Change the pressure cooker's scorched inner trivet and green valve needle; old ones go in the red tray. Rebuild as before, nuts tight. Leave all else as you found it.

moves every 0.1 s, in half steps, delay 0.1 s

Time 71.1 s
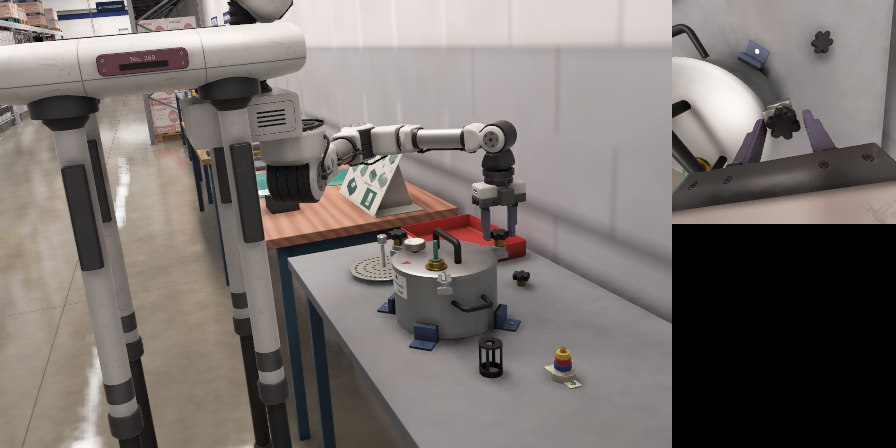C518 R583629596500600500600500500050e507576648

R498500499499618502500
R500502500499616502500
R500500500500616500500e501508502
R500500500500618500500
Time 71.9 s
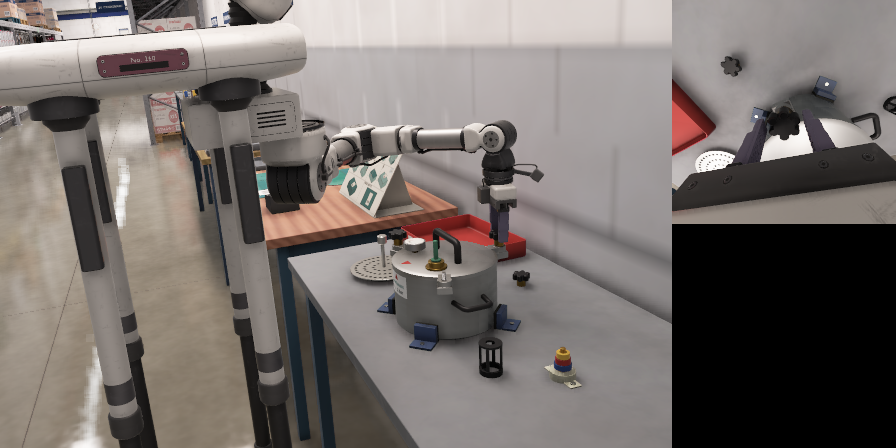C518 R582629596500600500495500400050e508576648

R500500500500504500500
R500500500500500500461
hold
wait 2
R500500500500452500500
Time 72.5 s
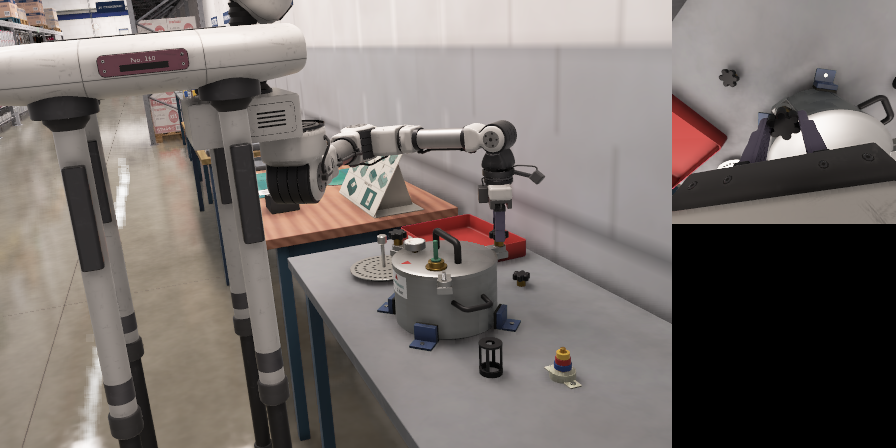C518 R582629596500600500485500401038e508576648

R500500500500404500500
R500500500500384500500e502502501
R500500500500382500500
R500500500500382500500
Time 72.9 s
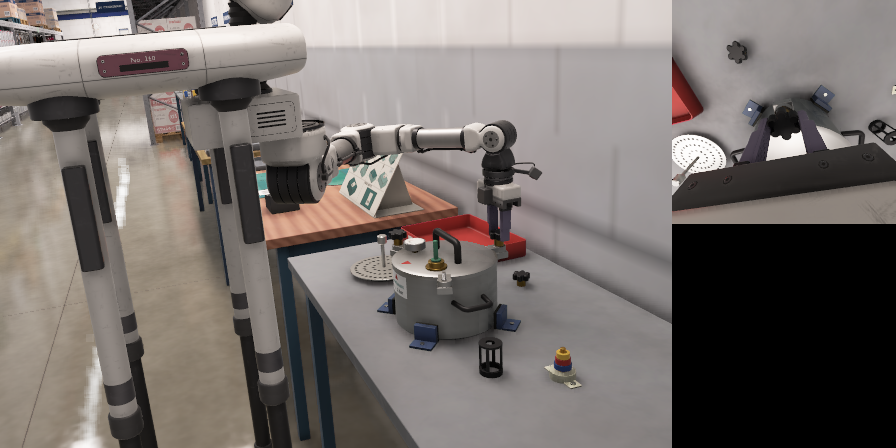C518 R582629596500600500540500408038e507576648

R500500500500382500500
R500500500500384500500e502502501
R500500500500384500500
R500500500500382500500
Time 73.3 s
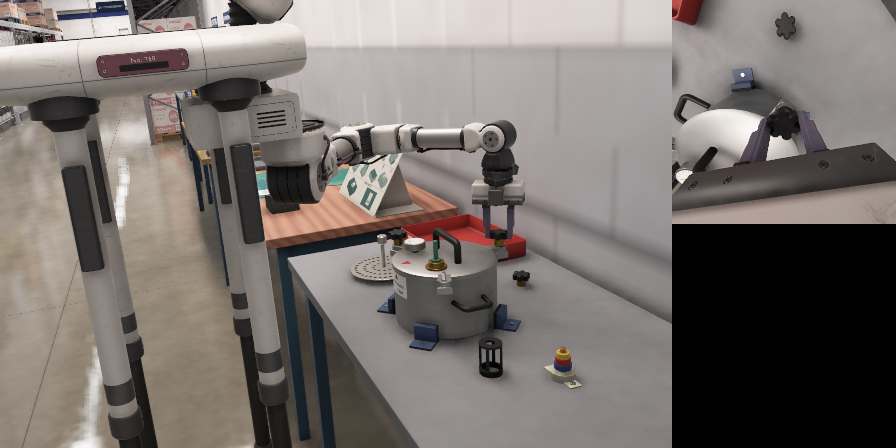C518 R582629597500600500598500482038e507576648

R500500500500382500500
R502500501502382501500e502502501
R502500501502382501500
R502500501502382501500
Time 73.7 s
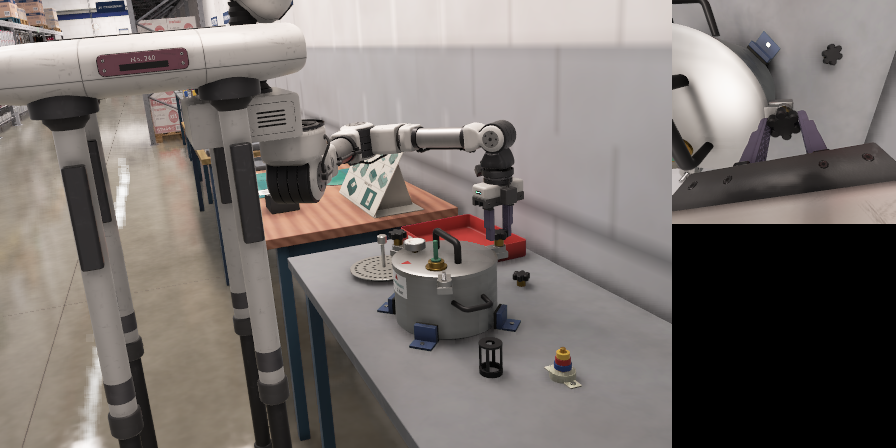C518 R582629596500600500583500555038e507576648

R502500501502382501500
R502500501502382501500
R502500501502384501500
R502500501502384501500e504502499
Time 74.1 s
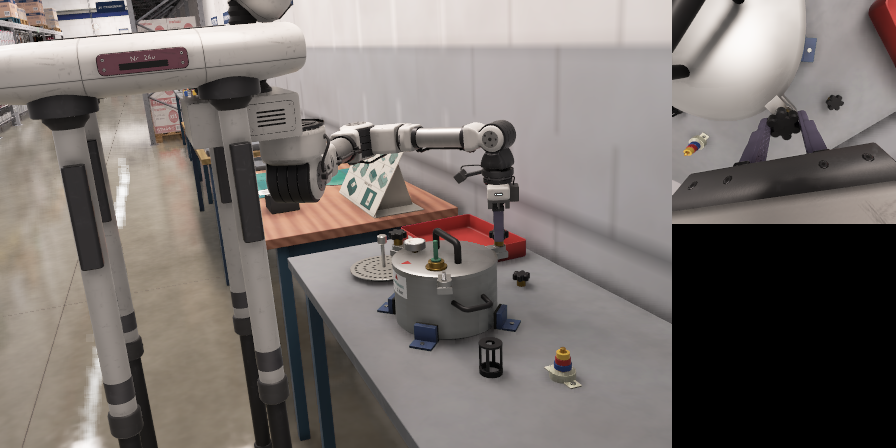C518 R582629596500600500500500600038e507574648

R502500501502382501500
R502500501502382501500
R502500501500382500500
R501500502500382500500
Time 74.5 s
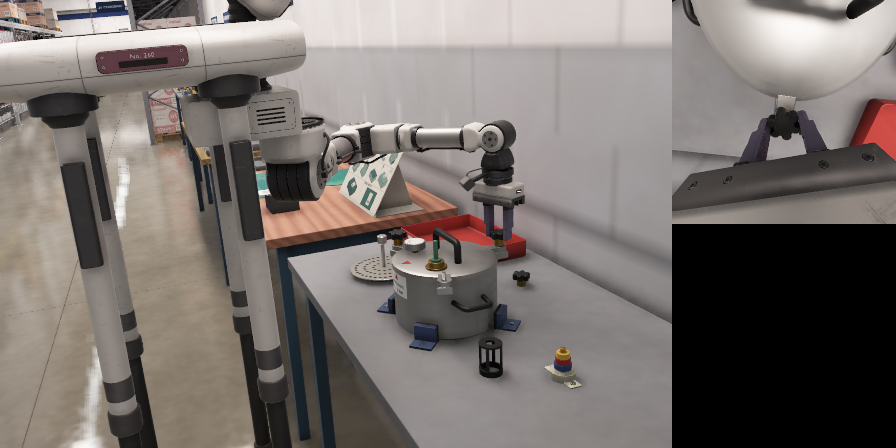C518 R582629596500600500431500573038e507575648

R501500502500382500500
R501500502500382500500
R501500502500390500512
R501500502500430500500
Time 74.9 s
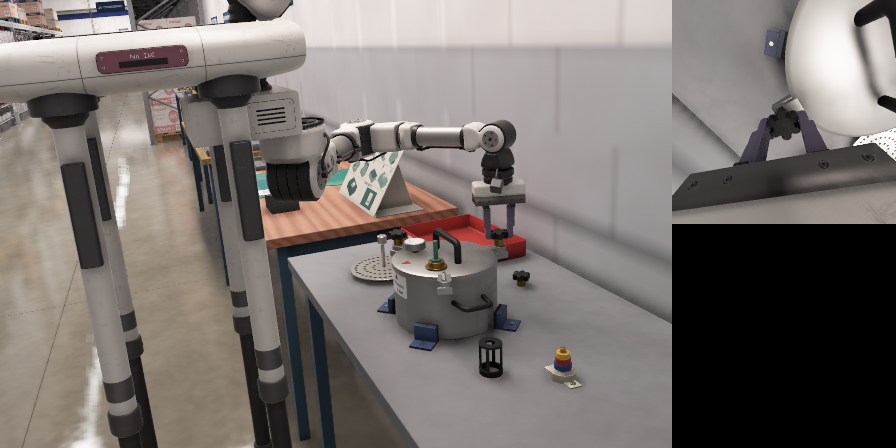C518 R582629596500600500400500494038e507573648

hold
hold
R500500500500508500500e502508499
R500500500500548500500e502510499
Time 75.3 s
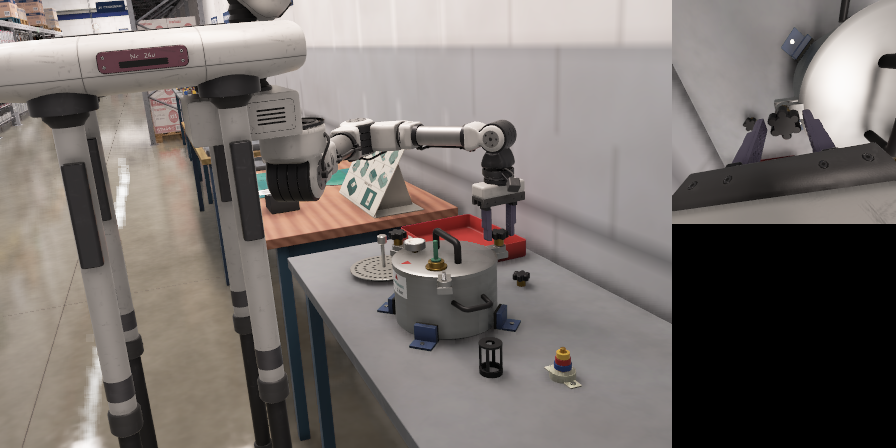C518 R582629597500600500407500464050e507573648

R500500500500592500500
R500498500500614500500
R500500500500618500500
R500500500500618500500
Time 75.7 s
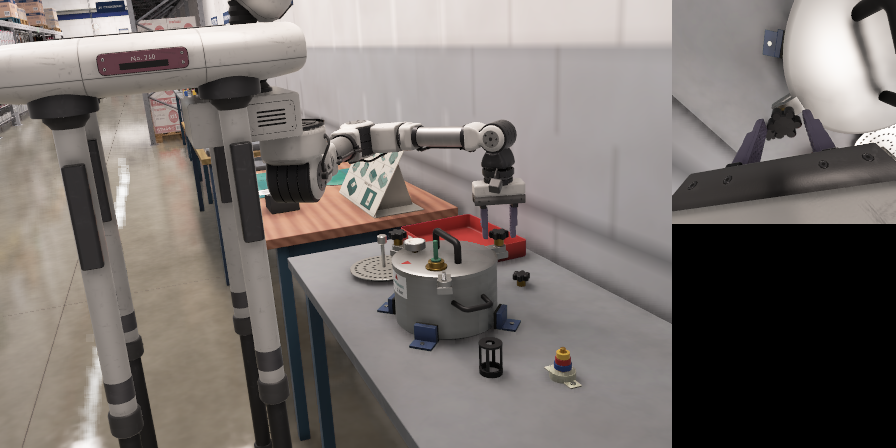C518 R582629597500600500405500530050e507574648

R500500500500616500500e502506499
R500500500500616500500
R501500498500618500500
R500500500500618500500
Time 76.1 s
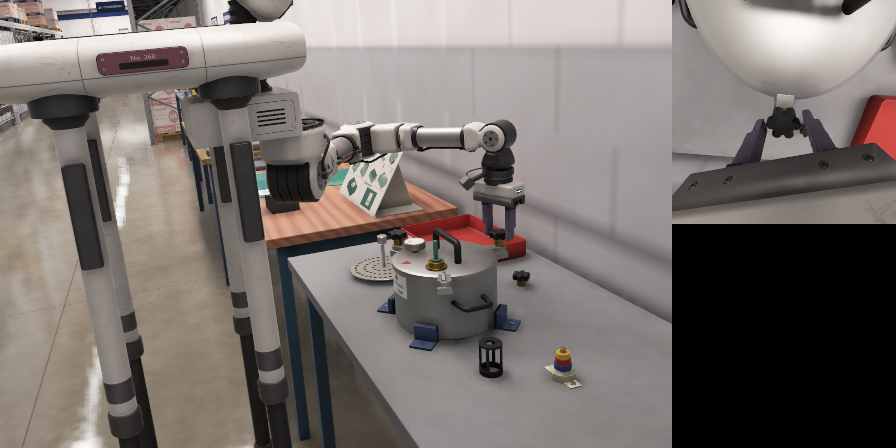C518 R582629597500600500452500588050e507575648

R500500500500618500500
R500500500500616500500e502510501
R500500500500616500500
R500500500499618502500
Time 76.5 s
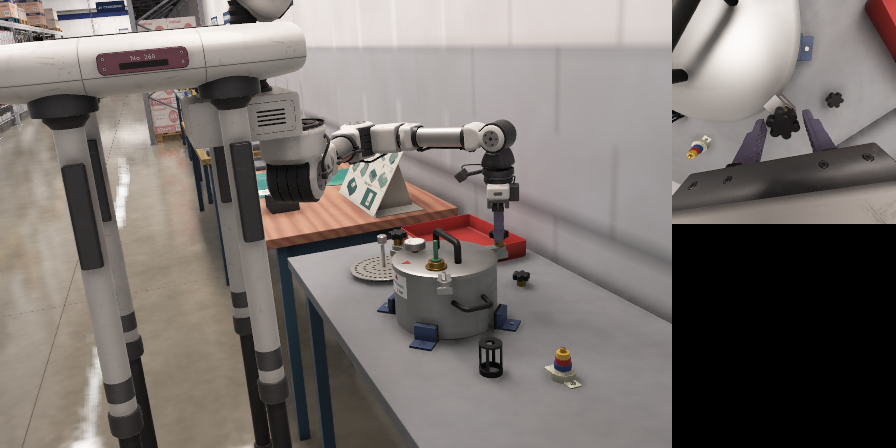C518 R583629597500600500536499593050e507575648

R498500499499618502500
R498500499500616500500
R500500500500616500500
R500500500500618500500
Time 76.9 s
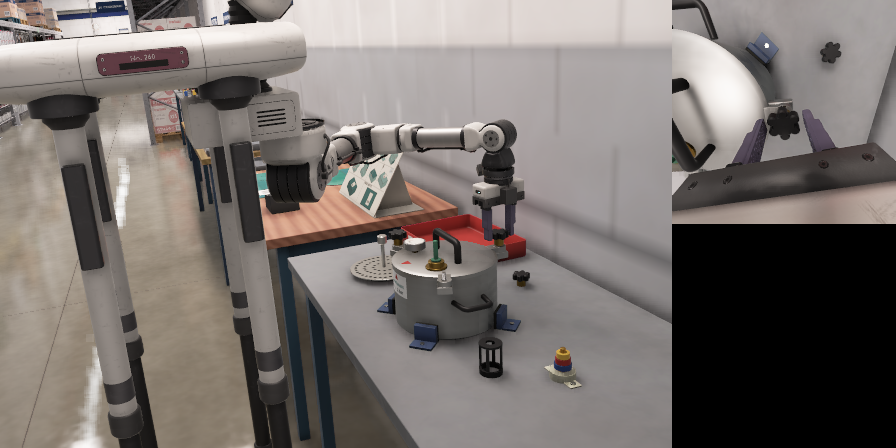C518 R582629596500600500595500532050e507575648

R500500500500618500500e504508501
R500500500500618500500
R500500500499618502500
R500500500500616500500
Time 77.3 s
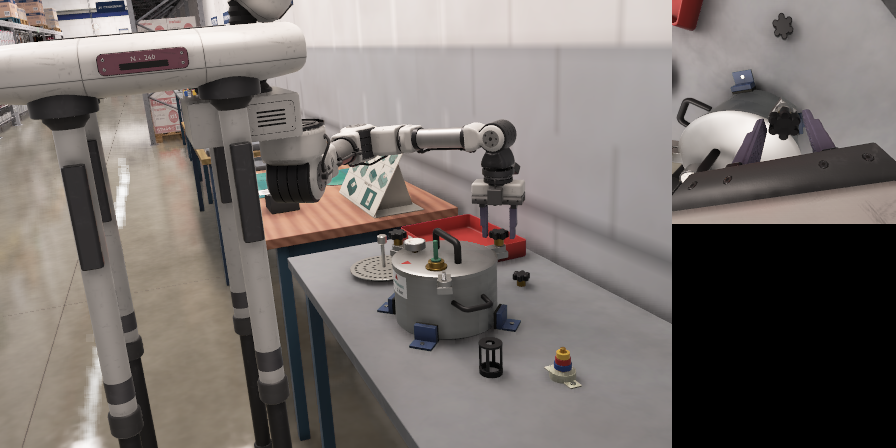C518 R582629597500600500579500439050e507576648

R500500500500616500500
R500500500500618500500
R500500500500610500460e503504497
R500500500500568500460
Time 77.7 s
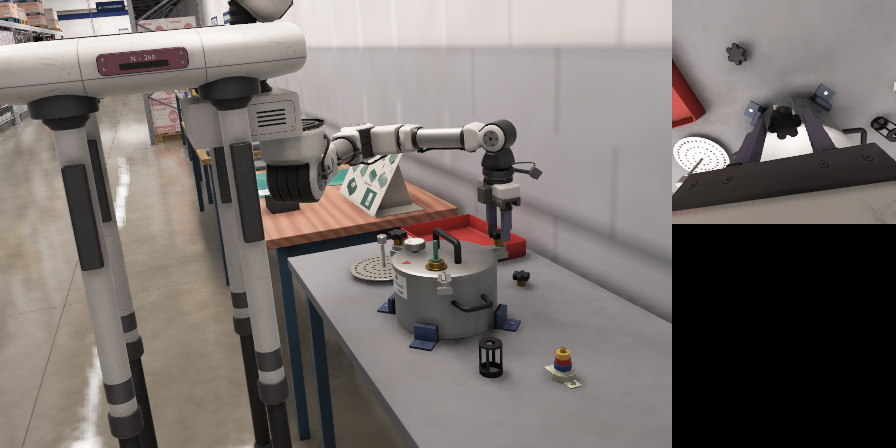C518 R582629597500600500515500401050e507576648

R500500500500524500460
R500500500500504500500
R500500500500500500460
R500500500500500500490
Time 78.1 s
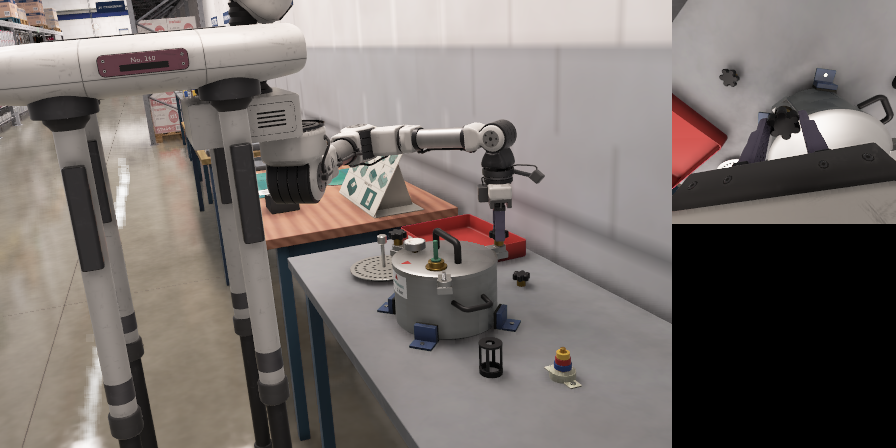C518 R582629596500600500484500401039e507576648

R500500500500500500490
R500500500500500500490
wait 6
R500500500500452500500
R500500500500402500500
R500500500500384500500e502500501
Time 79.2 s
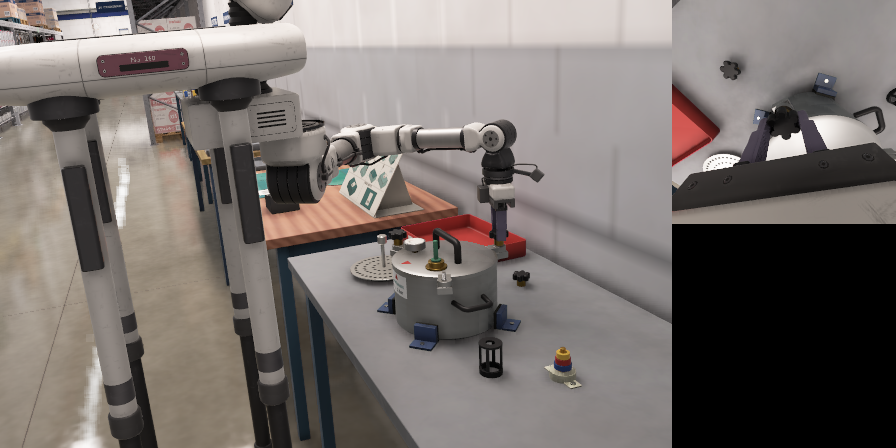C518 R582629596500600500519500402039e507576648

R500500500500384500500
R500500500500382500500
R500500500500382500500e502500501
R500500500500382500500
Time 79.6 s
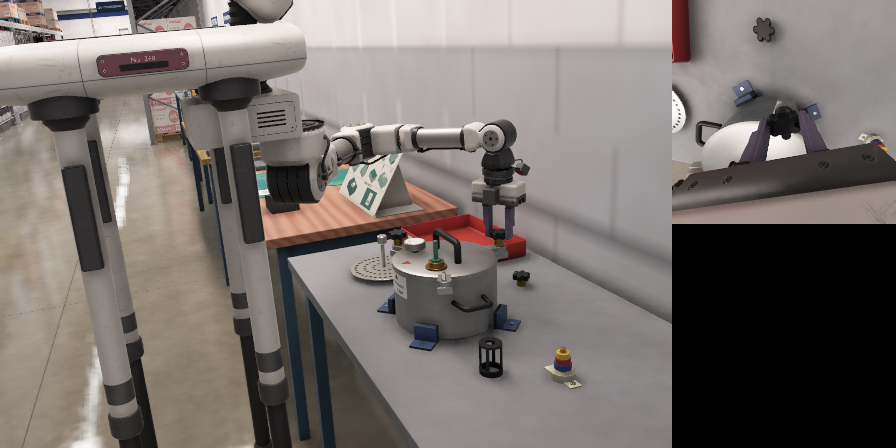C518 R582629596500600500587500451039e507576648

R502500501500382500500
R502500501500382500500
R502500501500384500500e502502501
R502500501500384500500
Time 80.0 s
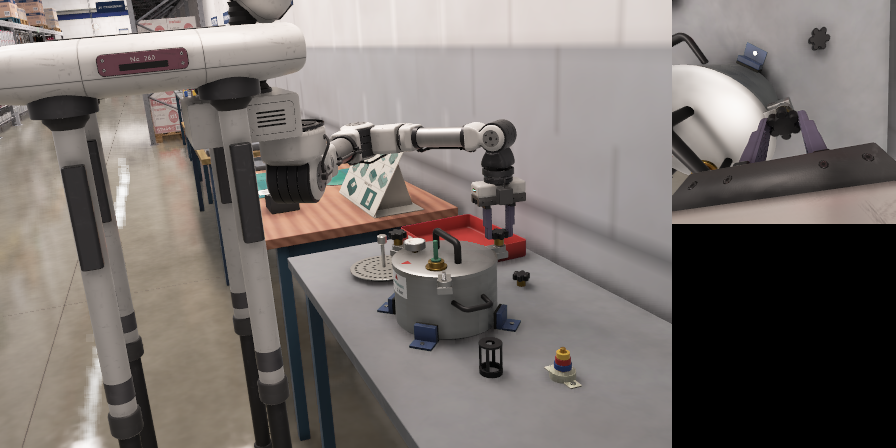C518 R582629596500600500597500526039e507575648

R502500501502382501500
R502500501502382501500
R502500501500382500500e502504501
R502500501501382498500
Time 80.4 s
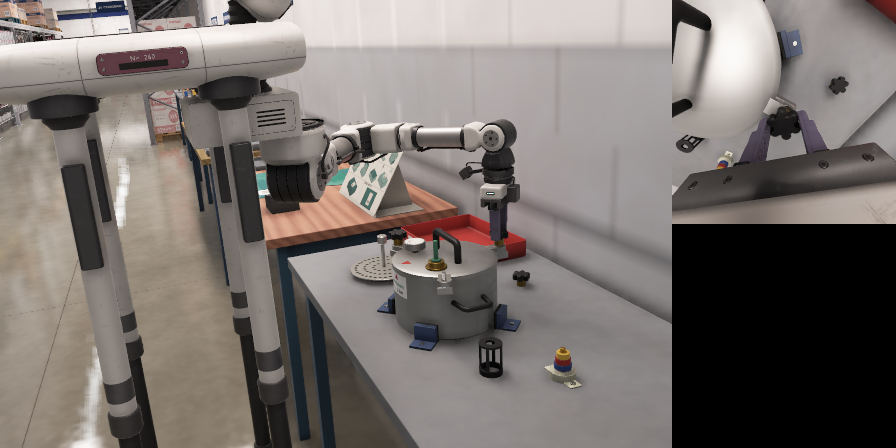C518 R582629596500600500533500594039e507575648

R502500501502382501500
R502500501502382501500
R502500501502382499500
R502500501502384501500
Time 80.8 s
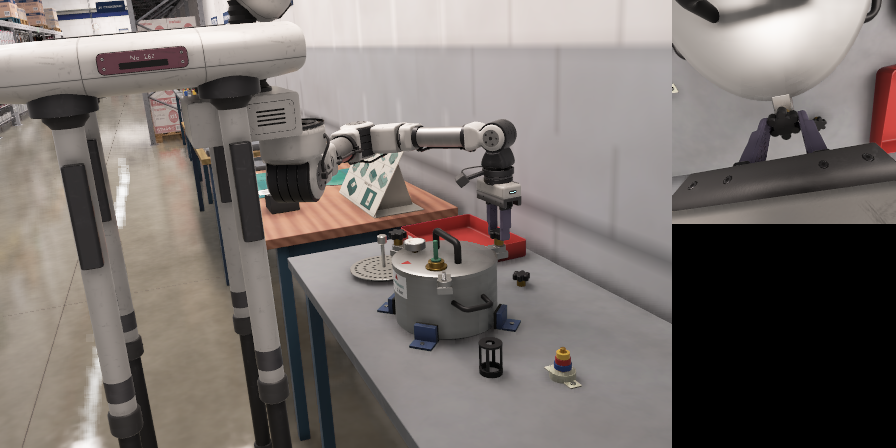C518 R582629596500600500458500591039e507575648

R501500502502384501500e505500497
R501500502502382501500
R502500501502382501500
R502500501502382501500
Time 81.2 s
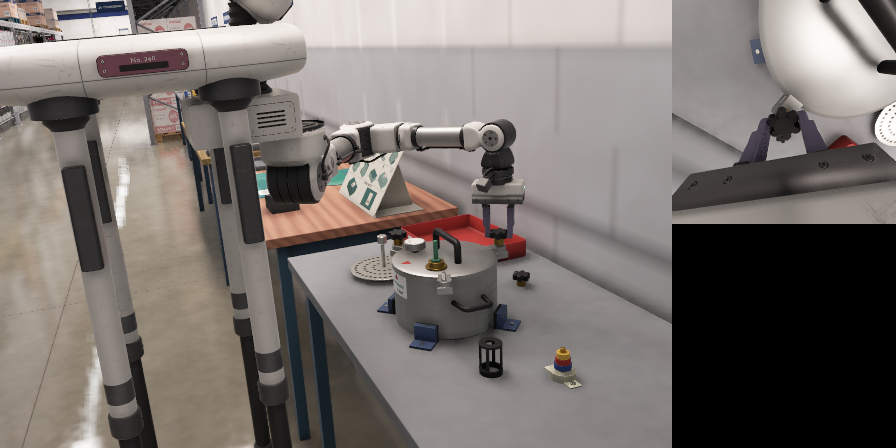C518 R582629596500600500401500516039e507574648

R502500501502390501512
R501500502502430501500
hold
R500500500
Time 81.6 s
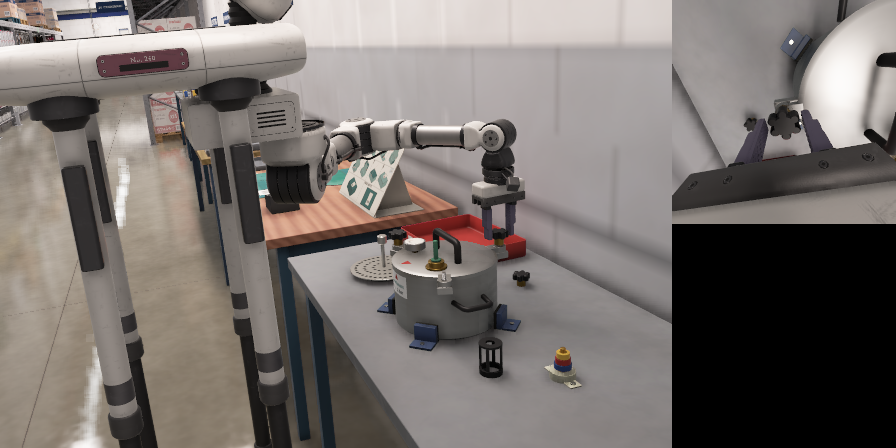C518 R583629597500600500407500464051e507572648

R498500499500508500500
R498500499500548500500e502510499
R500500500500592500500
R500500500499614502500
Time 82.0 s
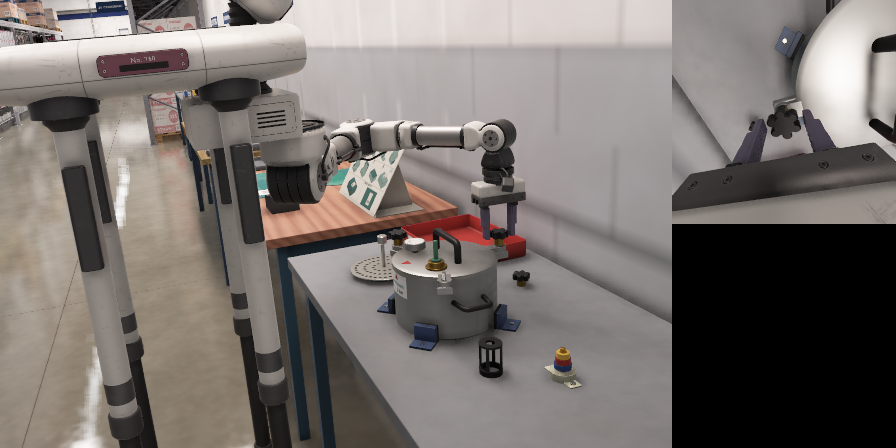C518 R582629597500600501400500498051e507574648

R500500500500618500500
R500500500500618500500
R500500500500616500500
R500500500500616500500
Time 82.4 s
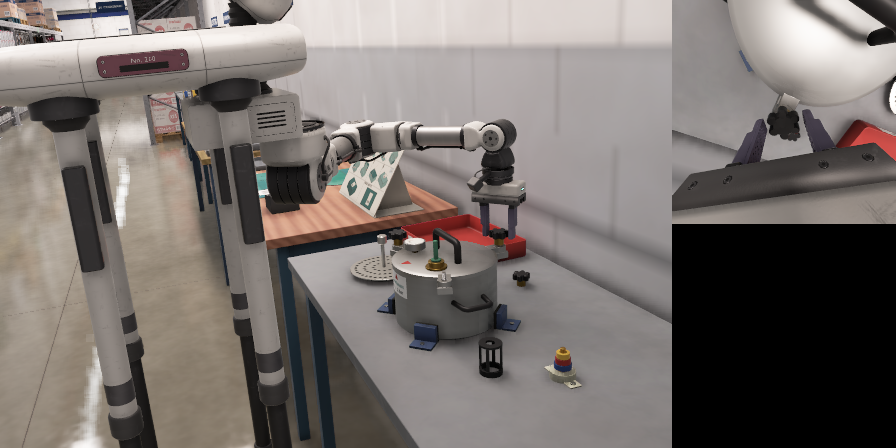C518 R582629597500600501434499575051e507574648

R500500500500618500500
R500500500500618500500e502512501
R500500500499616502500
R500502500499616502500
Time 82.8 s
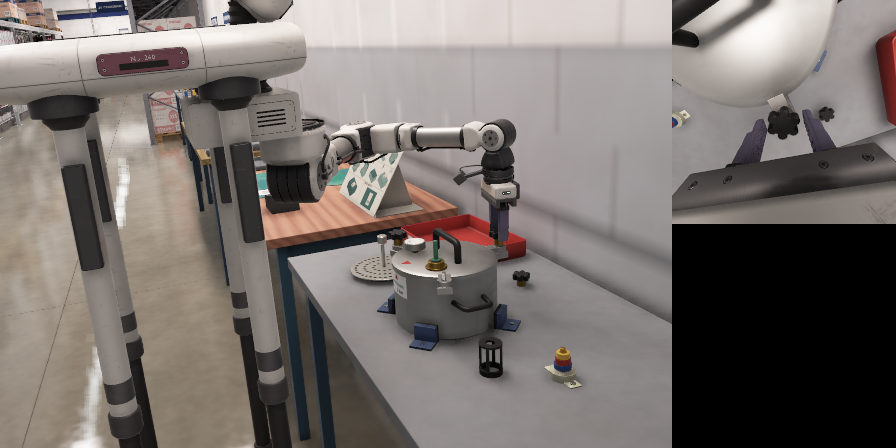C518 R582628597500600501504499600051e507575648

R500502500500618500500
R500500500500618500500
R500500500500618500500
R500500500499618502500e499508502
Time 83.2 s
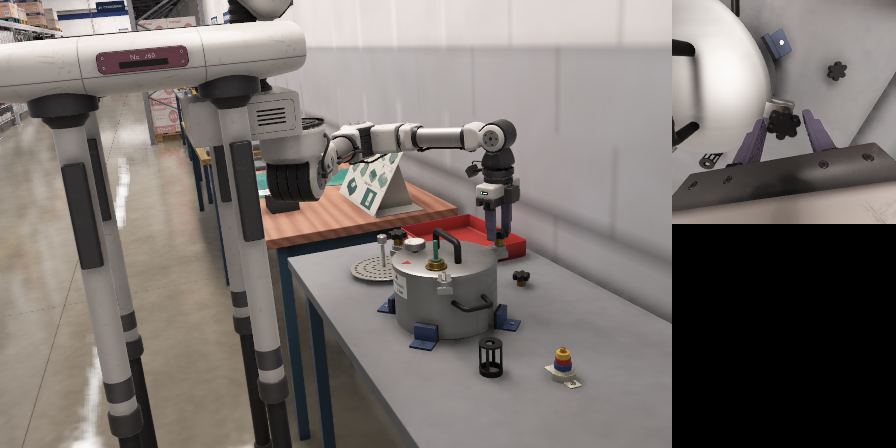C518 R582629597500600501579499561051e507575648

R500500500499616502500
R501500498500616500500
R500498500500618500500
R500500500500618500500
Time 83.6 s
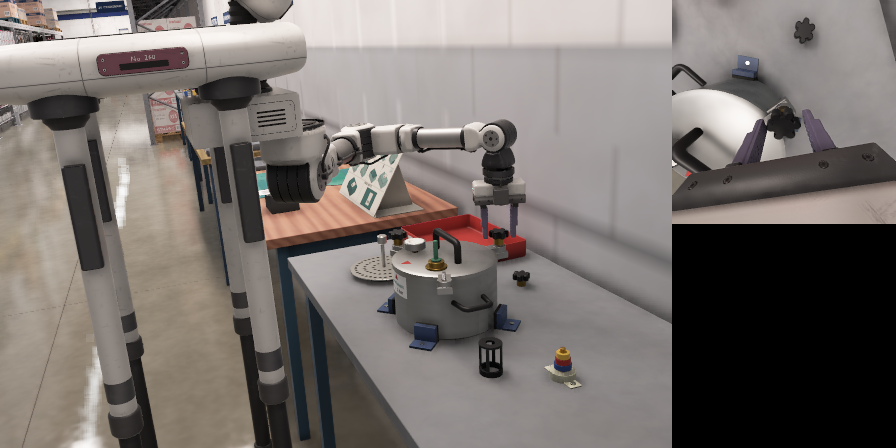C518 R582629596500600501595500468051e507575648

R500500500499616502500
R500500500499616502500e499506502
R500500500500618500500
R500500500500618500500
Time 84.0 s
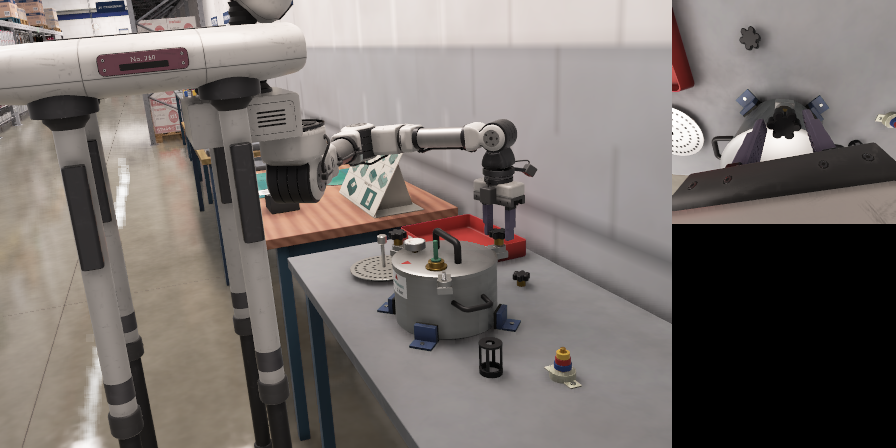C518 R582629596500600500546501411051e508576648

R500500500500610500460
R500500500500568500460
R500500500500524500460
R500500500500504500500
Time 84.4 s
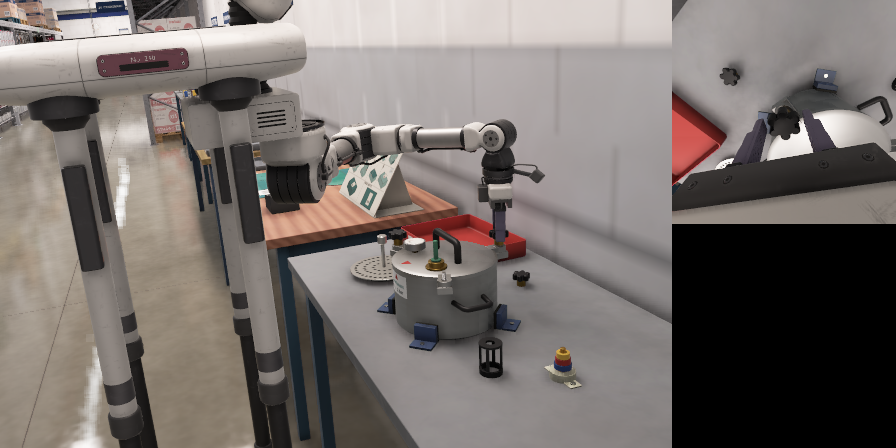C518 R582629596500600501485501401044e507576648

R500500500500500500460
R500500500500500500490
R500500500500500500490
R500500500500500500490
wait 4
R500500500500452500500
R500500500500402500500e502504501
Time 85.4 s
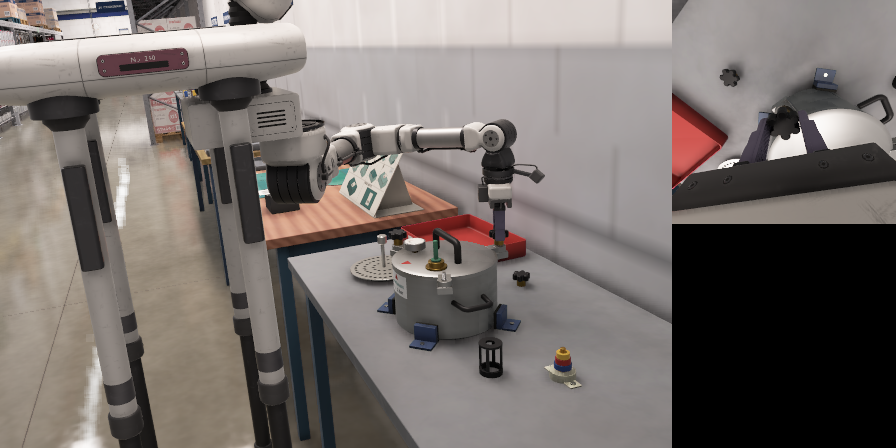C518 R582629596500600501488501401039e508576648

R500500500500384500500
R500500500500384500500
R500500500500382500500
R500500500500382500500e499502502
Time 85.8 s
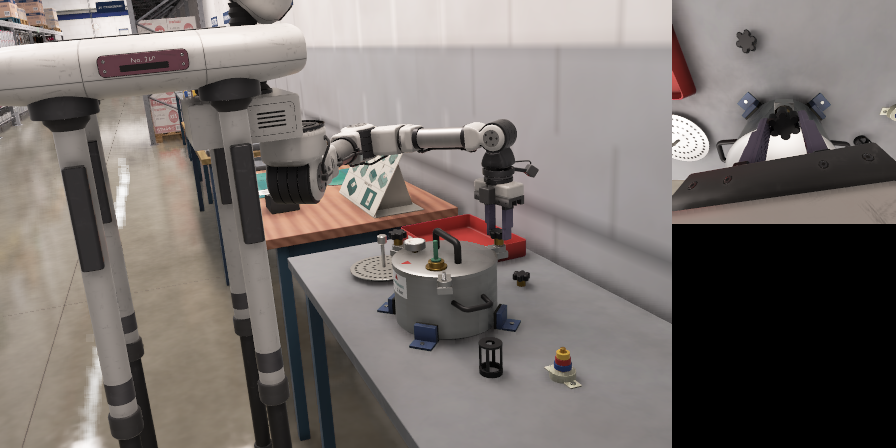C518 R582629596500600500559500419039e508576648

R500500500500382500500
R500500500500382500500
R502500501500384500500
R502500501500384500500e502502501
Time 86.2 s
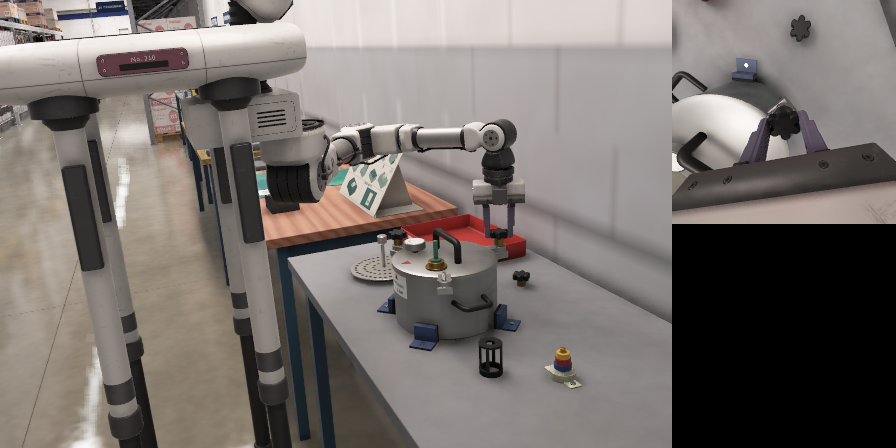C518 R582629596500600500600500504039e507575648

R502500501502382499500
R502500501502382501500
R502500501500382500500
R502500501501382498500e498502501
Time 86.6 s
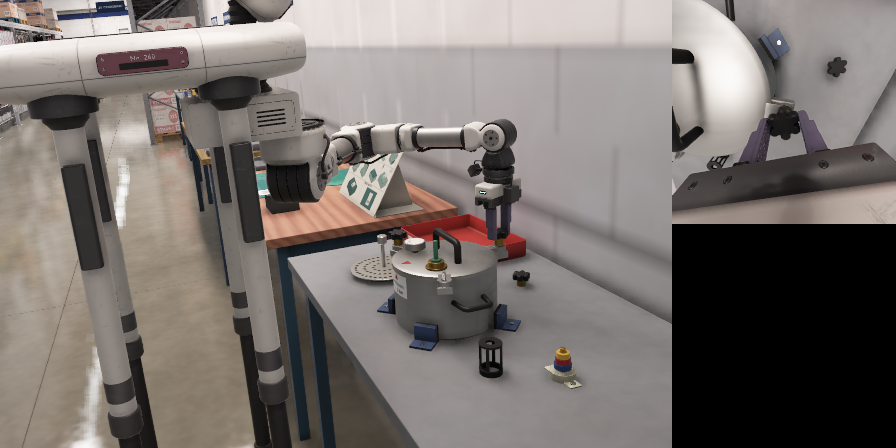C518 R582628596499600500561500579039e508575648

R502500501502382499500
R502500501502382499500
R502500501502384499500
R502500501500384500500
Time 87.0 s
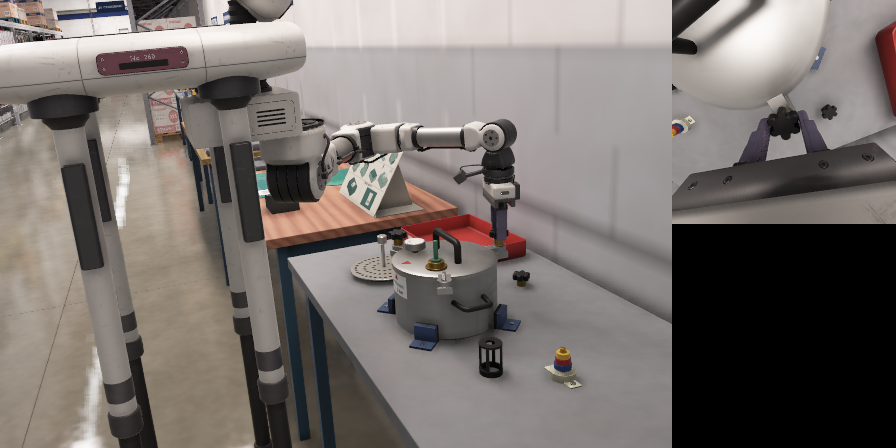C518 R582628596500600500489500599039e507575648

R502500501500382500500e502500499
R502500501502382501500
R502500501502382501500
R502500501502382501500
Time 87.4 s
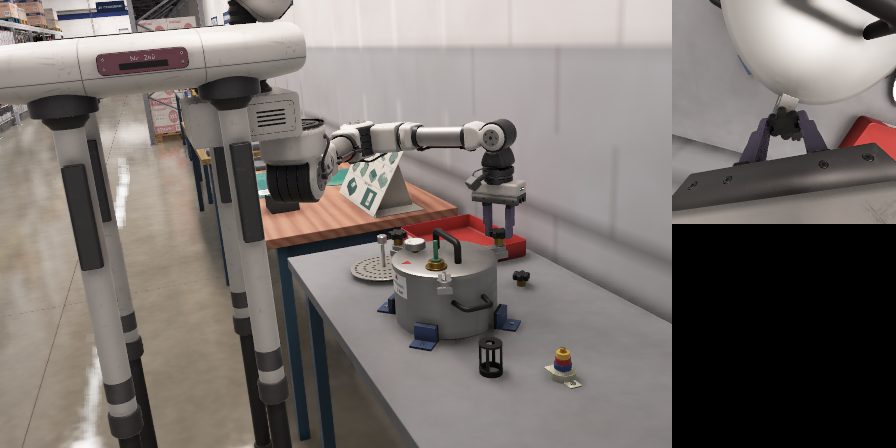C518 R582628596500600500417500556039e507574648

R502500501502382501500e499498502
R502500501500390500512
R502500501500432500500
R502500501500476500500
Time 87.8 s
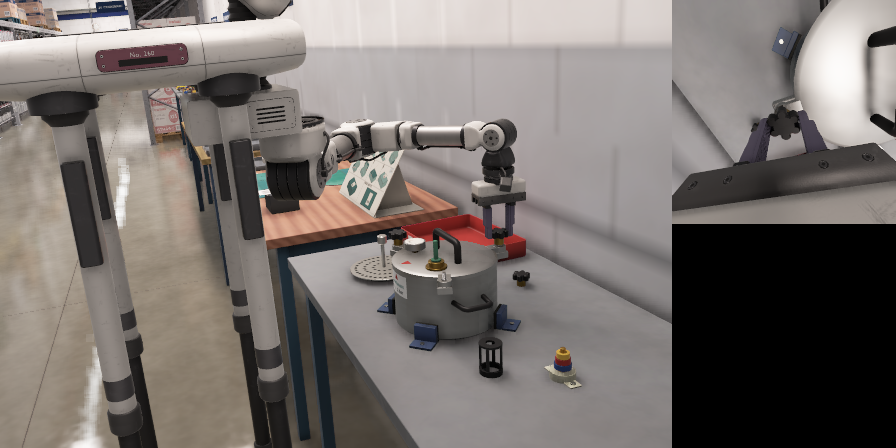C518 R582628596500600500405500468040e507573648

R500500500500496500500
R500500500500508500500
R500500500500548500500
R500500500500592500500
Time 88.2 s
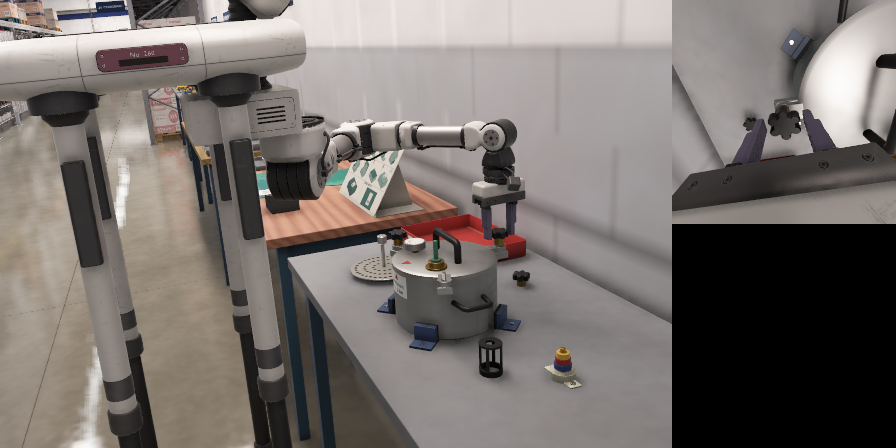C518 R583628597500600500406500466051e507573648

R500500500500614500500
R500500500500618500500e500508500
R500500500500618500500
R500500500500616500500
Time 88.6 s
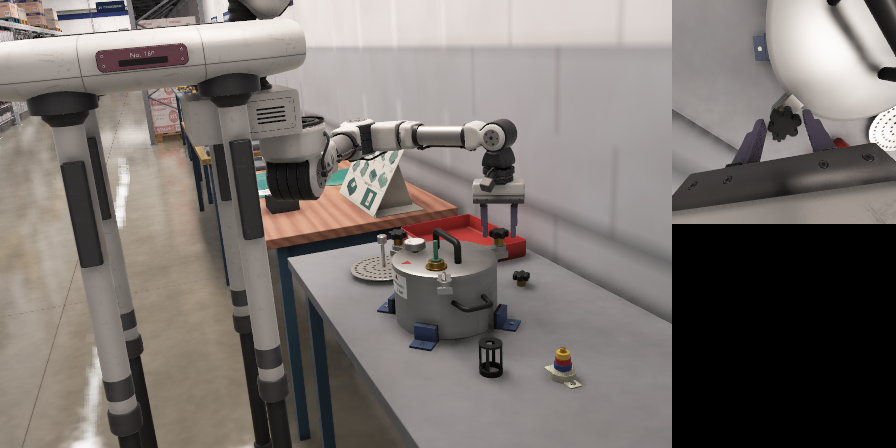C518 R582629597500600500413500550051e508574648

R500498500500616500500
R498500499500618500500
R500500500500618500500e500506500
R500500500500616500500
